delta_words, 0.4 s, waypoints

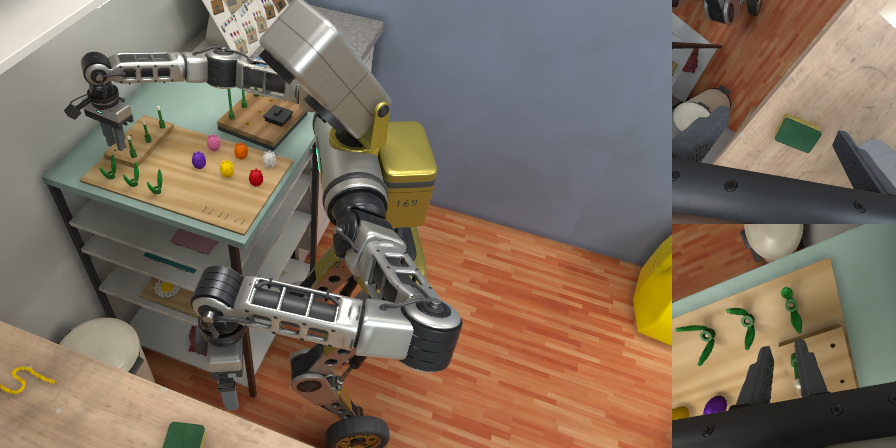R -513 947 1119, -2 100 -5, -89 1 46, 24. L -129 846 447, 0 100 0, 11 0 -99, 110. Base. Camera 1056, 4 74 67, 100 -5 0

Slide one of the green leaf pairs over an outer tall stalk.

R left 28 down 18 near 20 tipaway 3 ccw 6 L near 1 tipaway 0 B500500500
